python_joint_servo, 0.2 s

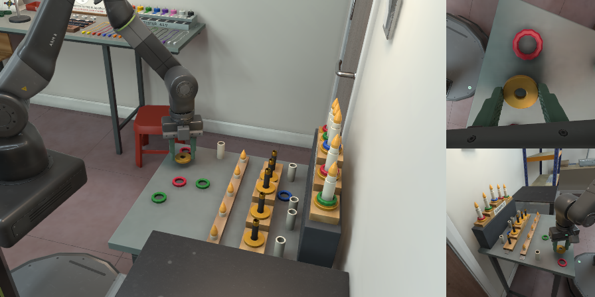R joints 48 42 99 0 38 99, 305 -368 33, 0 0 -100, 54 -84 0, 46. Torso joints 420. Base. Camera -545 -816 680, 78 30 -54, 38 -93 4
arm.servo_j([0.835, 0.740, 1.737, 0.001, 0.665, 1.735])
arm.gripper.move(0.046)
torso.move(0.420)
base.move(0.000, 0.000, 0.000)

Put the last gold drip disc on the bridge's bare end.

arm.servo_j([0.870, 0.723, 1.626, 0.001, 0.794, 1.700])
arm.gripper.move(0.043)
